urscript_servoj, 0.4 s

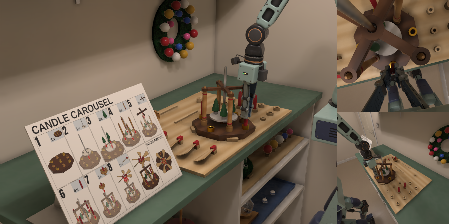R joints 3 16 11 136 -7 24 14, 372 38 98, 7 1 -100, -1 -100 -1, 13. Torso joints 416. Base. Camera -272 1395 649, 55 -76 -35, -81 -59 0
servoj([0.0595, 0.2708, 0.1847, 2.3808, -0.1254, 0.4232, 0.2366])
rq_move(232)
set_torso([0.416])
set_base([0.000, 0.000, 0.0000])

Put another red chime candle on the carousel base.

rq_move(207)
set_base([0.000, 0.000, -0.0001])
